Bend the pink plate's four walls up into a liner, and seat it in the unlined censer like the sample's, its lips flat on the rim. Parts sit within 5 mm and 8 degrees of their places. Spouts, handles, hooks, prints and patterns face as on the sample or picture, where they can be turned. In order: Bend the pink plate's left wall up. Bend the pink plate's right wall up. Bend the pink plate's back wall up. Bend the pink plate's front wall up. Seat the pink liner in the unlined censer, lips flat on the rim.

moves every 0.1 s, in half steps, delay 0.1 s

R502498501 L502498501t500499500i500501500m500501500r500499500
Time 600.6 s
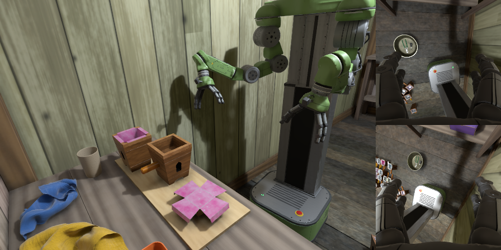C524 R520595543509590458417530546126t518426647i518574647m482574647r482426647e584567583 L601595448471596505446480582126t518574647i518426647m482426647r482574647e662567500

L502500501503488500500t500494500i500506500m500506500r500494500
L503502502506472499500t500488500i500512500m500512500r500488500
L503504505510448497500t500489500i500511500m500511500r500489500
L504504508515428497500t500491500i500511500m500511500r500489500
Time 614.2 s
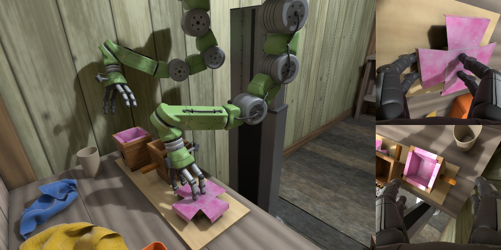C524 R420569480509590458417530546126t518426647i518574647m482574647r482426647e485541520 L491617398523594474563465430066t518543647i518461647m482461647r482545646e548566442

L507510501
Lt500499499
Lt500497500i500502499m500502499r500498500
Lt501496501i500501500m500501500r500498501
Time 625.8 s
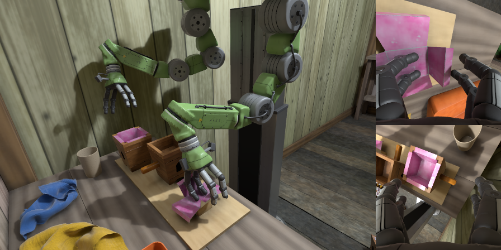C524 R420569480509590458417530546126t518426647i518574647m482574647r482426647e485541520 L506609382530589466561455434073t518546648i518457643m482458644r482534648e554566440

hold
L507504498t500502500r500504500
L507496498i500498501
L504476498t500502499i500499500
L500454500500502497500r500503499
L502442507500514497500r500503500
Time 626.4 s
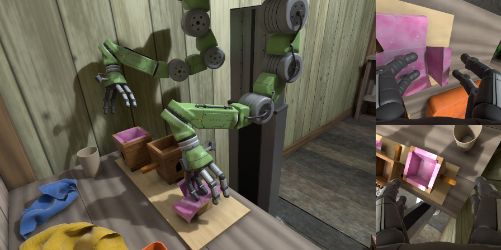C524 R420569480509590458417530546126t518426647i518574647m482574647r482426647e485541520 L506608382531589466560454434076t518548647i518456644m482456644r482537648e553565440

L506446515501530498500t501500500r500504500
L512468524504548501500r500504500
L512488530507562501500
L515498532508570499500r500503499
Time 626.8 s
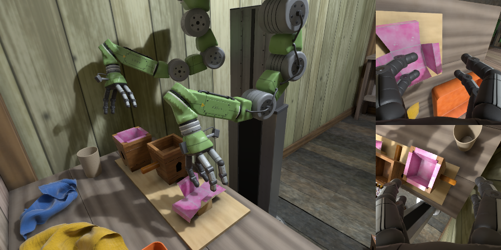C524 R420569480510590458417530546126t518426647i518574647m482574647r482426647e485541520 L506598384524589462546455423076t518548647i518456644m482456645r482541648e557563443

L514500531507572498500r500503499
L514500531506572499500r500503499
L513500533507572501500r500504499
L513500533507572501500
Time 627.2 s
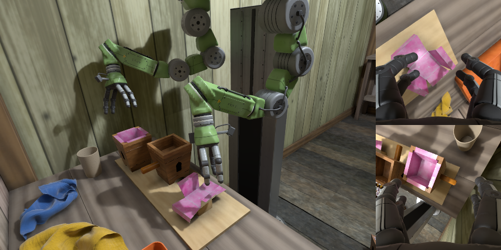C524 R420569480510590458417530546126t518426647i518574647m482574647r482426647e485541520 L508597391504591459501459409076t519548647i518456644m482456645r482544647e570566450

L514500531507570501500
L515500530508570499500r500501500
L513504528508568499500
L509520525507558501500
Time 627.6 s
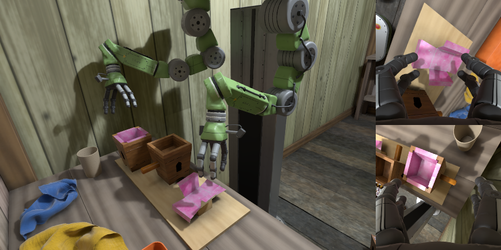C524 R420569480510590458417530546126t518426647i518574647m482574647r482426647e485541520 L510597398485593467455464418076t519548647i518456644m482456645r482547646e581566456

L506538518504542501500
L504556508502524501500
L500564500
L495558493
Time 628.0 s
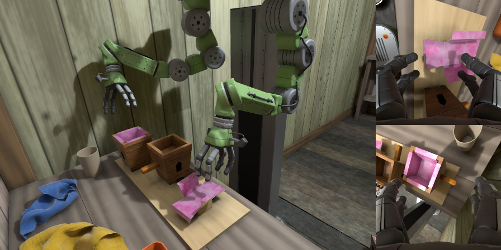C524 R420569480509590458417530546126t518426647i518574647m482574647r482426647e485541520 L511604402476594477431467435076t519548647i518456644m482456645r482547646e585567460

L490546490
L490534490500500500500
L492526491
L498522496
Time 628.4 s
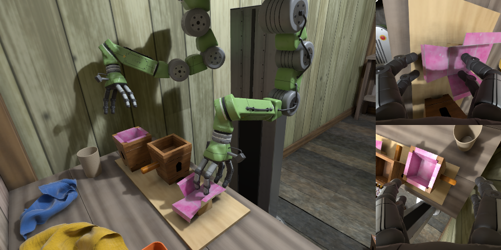C524 R420569480509590458417530546126t518426647i518574647m482574647r482426647e485541520 L509615400476594477431467436076t519548647i518456644m482456645r482547646e585569459

L504520501
L508516503
L508516503t500499500
L506514502t500497500
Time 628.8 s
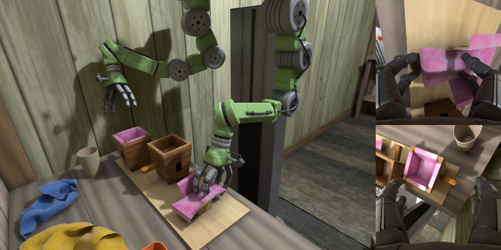C524 R420569480509590458417530546126t518426647i518574647m482574647r482426647e485541520 L508618399475594477431465436077t519549647i518456644m482456645r482550646e585570460

Lt500495500
Lt500494500
Lt499492500r500497501
Lt499491500i500502501m500502501
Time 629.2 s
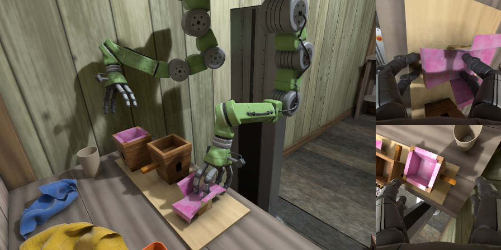C524 R420569480509590458417530546126t518426647i518574647m482574647r482426647e485541520 L508618399474593476431464437078t519549647i518456644m482456645r482551646e586570460

Lt500491500
hold
Lt501493500i500502501m500502501
Li500502501m500502501
Lt501495501m500502501
Lt501496501i500502501m500503501
hold
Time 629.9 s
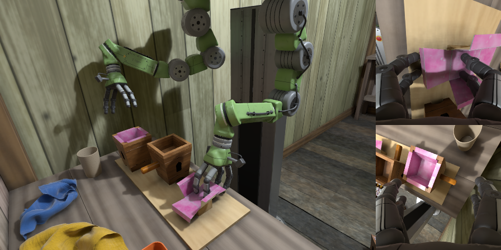C524 R420569480509590458417530546126t518426647i518574647m482574647r482426647e485541520 L508618399474593476431464437072t519548647i518460645m482459646r482550646e586570460

hold
hold
L504508501511498489500t499499499i500504501m500506500
L504504498518498481500
L502500497523500474500t498498499i500505501m500506500
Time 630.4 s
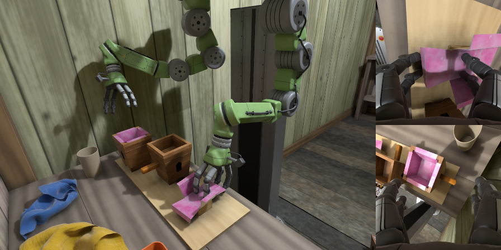C524 R420569480509590458417530546126t518426647i518574647m482574647r482426647e485541520 L508618399477595478431468435071t518549646i518462646m482463647r482551646e585570459

L501498496525500471500i500505501m500506500
L499498494529498469500t499497501i500506501r500498501
L498498493530498468500t501498501i500506500m500504500r500497501
L497498495531500466500
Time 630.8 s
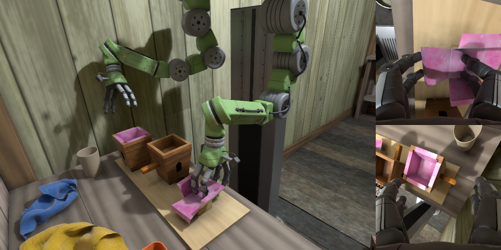C524 R421569480509590458417530546126t518426647i518574647m482574647r482426647e485541520 L508615399492599493427490432066t517548646i518466648m482467647r482552645e574568451

L495498493531500466500t503500501
L493500492531498466500t503500501
L495502491531498466500t503501502r500499501
L498504493530500468500t502502501m500503500
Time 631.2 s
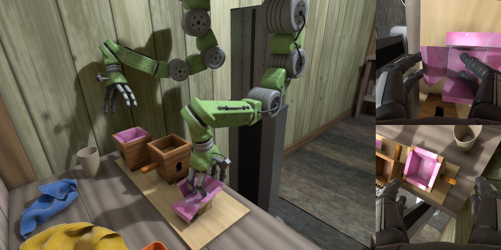C524 R420569480509590458417530546126t518426647i518574647m482574647r482426647e485541520 L507611398512599511428516433062t519545647i518468648m482468647r482549645e560561440

L499504494529500469500t501505501
L501506496527500473500t500508500m500503500
L502508497521500476500
L506510499515498484500
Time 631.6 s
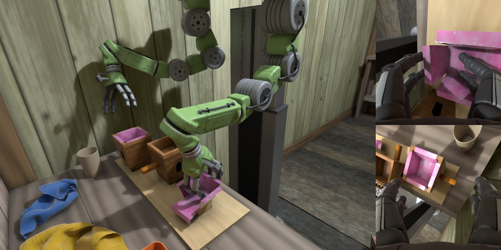C524 R420569480509590458417530546126t518426647i518574647m482574647r482426647e485541520 L505609396528592526432538437058t519543647i518469648m482470647r482547646e548550430

Lt498508499i500502500m500502500
Lt497512499i500503500m500503500e490478490
L509514505505500494500t497514499i500503500
Lt498515499i500503500m500503500
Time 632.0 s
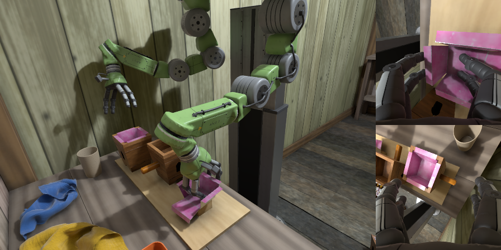C524 R420569480509590458417530546126t518426647i518574647m482574647r482426647e485541520 L505609396531590529434543438058t518544646i518471648m482472648r482546646e545547427

Lt499515499m500503500
Lt500514500i500503500m500503500r500502501
Lt500511500
Lm500503500
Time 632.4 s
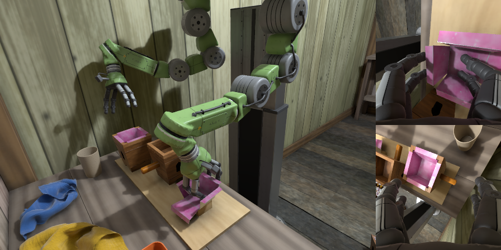C524 R420569480509590458417530546126t518426647i518574647m482574647r482426647e485541520 L505608396532590529435543438058t517547646i518474648m482474648r482547646e545546427

Li500500499m500501499
Li500507499m500507499
hold
hold
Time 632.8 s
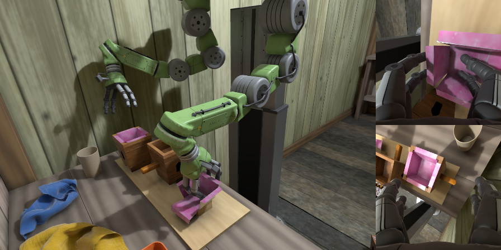C524 R420569480509590458417530546126t518426647i518574647m482574647r482426647e485541520 L505608396532590529435543438055t517547646i518476647m482477647r482546646e545546427

Li500506499m500504499
Li500506499m500503499
Li500506499m500504499
hold
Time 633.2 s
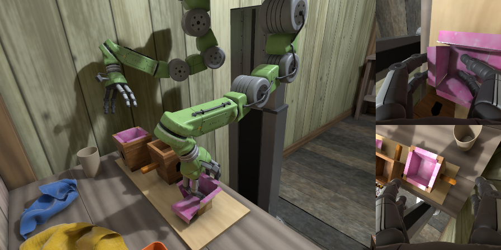C524 R420569480509590458417530546126t518426647i518574647m482574647r482426647e485541520 L505608396532590529435543438049t517547646i518482646m482481646r482546646e545546427

hold
hold
hold
Lt500499500i500496500m500495500r500500501
Lt500499500i500495500m500494501r500500501
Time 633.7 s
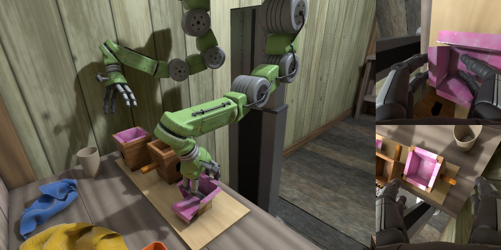C524 R420569480509590458417530546126t518426647i518574647m482574647r482426647e485541520 L505608396532590529435543438046t517547646i518485646m482483646r482546646e545546427

Lt500501500m500494501r500501500
Li500495500m500494501
Li500495500m500494500
Li500495500m500494500
